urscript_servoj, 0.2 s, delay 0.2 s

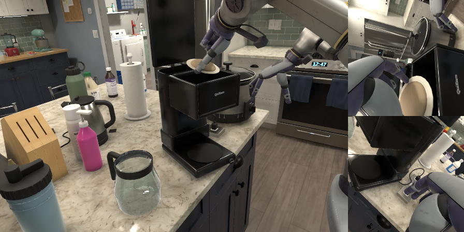R joints -40 -9 122 -46 57 58, 372 -182 207, -1 1 -100, 100 -4 -1, 106, tips 16 -12 136, 28 115 137, 5 116 138, -18 116 134. L joints -34 26 44 4 67 -70, 556 44 388, 62 -8 -78, -6 99 -14, 48, tips 16 -2 137, 27 -101 139, 6 -32 79, -11 -28 70. Camera 358 708 535, 38 -83 -41, -92 -39 -6
servoj([-0.6905, -0.1497, 2.1361, -0.8027, 0.9880, 1.0180]) # right
rq_move(0) # right
set_thumb([0.016, -0.012, 0.136]) # right
set_index([0.028, 0.115, 0.137]) # right
set_middle([0.005, 0.116, 0.138]) # right
set_ring([-0.018, 0.116, 0.134]) # right
servoj([-0.5907, 0.4505, 0.7705, 0.0675, 1.1726, -1.2174]) # left
rq_move(139) # left
set_thumb([0.016, -0.002, 0.137]) # left
set_index([0.027, -0.101, 0.139]) # left
set_middle([0.006, -0.032, 0.079]) # left
set_ring([-0.011, -0.028, 0.070]) # left

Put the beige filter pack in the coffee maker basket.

servoj([-0.6895, -0.1502, 2.1360, -0.8012, 0.9868, 1.0168]) # right
set_middle([0.005, 0.115, 0.139]) # right
servoj([-0.6532, 0.5796, 0.6420, 0.0263, 1.1628, -1.1671]) # left
rq_move(176) # left
set_thumb([0.019, -0.014, 0.138]) # left
set_index([0.026, -0.090, 0.140]) # left
set_middle([0.005, -0.032, 0.079]) # left
